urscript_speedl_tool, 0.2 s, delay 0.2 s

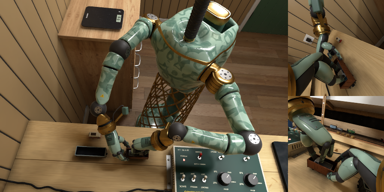R -5 722 171, 55 83 -12, -3 -12 -99, 19, tips 13 17 104, 13 61 105, 5 37 60. L 40 713 171, -3 98 -19, 100 3 1, 8, tips 13 -21 105, 14 -45 106, 5 -37 60. Camera 760, 7 86 50, 100 -8 0

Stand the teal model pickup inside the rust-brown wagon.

speedl(in_tool([0.000, 0.000, 0.000, 0.00, 0.00, 0.00]), a=5) # right
rq_move(208) # right
set_thumb([0.000, 0.000, 0.000]) # right
set_index([0.000, 0.000, 0.000]) # right
set_middle([0.000, 0.000, 0.000]) # right
speedl(in_tool([0.000, 0.000, 0.000, 0.00, 0.00, 0.00]), a=5) # left
rq_move(255) # left
set_thumb([0.000, 0.000, 0.000]) # left
set_index([0.000, 0.000, 0.000]) # left
set_middle([0.000, 0.000, 0.000]) # left
